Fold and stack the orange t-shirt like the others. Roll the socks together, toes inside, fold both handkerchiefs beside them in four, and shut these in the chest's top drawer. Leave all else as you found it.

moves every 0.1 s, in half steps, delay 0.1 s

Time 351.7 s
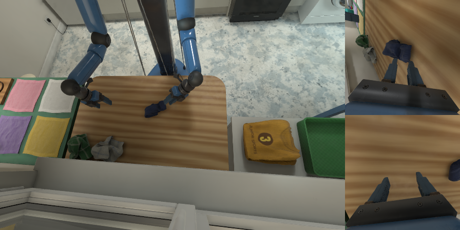C570 R379701340516599502598484515071e388653416 L470709342430568479566573517030e502658433

R582496494498496505503 L528486497506510486505
R581496492 L527486495506512486500
R580496493499498503503 L526486493503512485500
R575498493500498504500 L526488493503512485500
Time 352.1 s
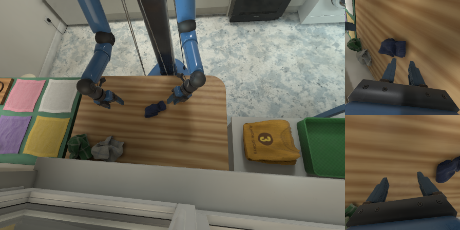C570 R397701338513599502598487517077e393654416 L476706341437577487575564514035e503658427

R572502495500498504500 L526490493503512485504
R567504495497498504500 L524490494501514484500
R563506495497496504504 L521490494501516484500
R559508497500496504500 L522492491501518484500
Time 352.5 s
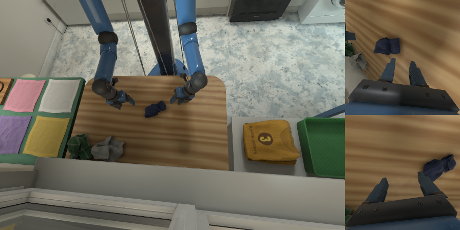C570 R413701337509600502598491518080e398653414 L482703339446584494583555507039e504657422

R557508498500498504500 L522494491500518487503
R556510496497498504500 L520494490500518487500
R555510497497498504504 L520492490499518485500
R551508499498498505500 L520492490499516485500
